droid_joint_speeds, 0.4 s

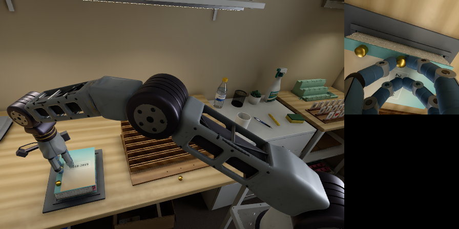R joints 25 61 52 -6 71 39, 939 -337 874, -12 -5 -99, 46 -89 -1, 10, tips 19 -13 146, 18 13 147, -18 6 146, -18 -4 146. Torso joints 387. Base. Camera 693 164 1458, -19 -79 -58, -98 16 10

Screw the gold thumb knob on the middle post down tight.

[0.04, 0.03, -0.05, 0.26, 0.11, 2.09, 1.00, 0.000, 0.000, 0.000, 0.000, 0.000, 0.000, 0.000, 0.000, 0.000, 0.000, 0.000, 0.000, 0.000, 0.000, 0.000, 0.000]
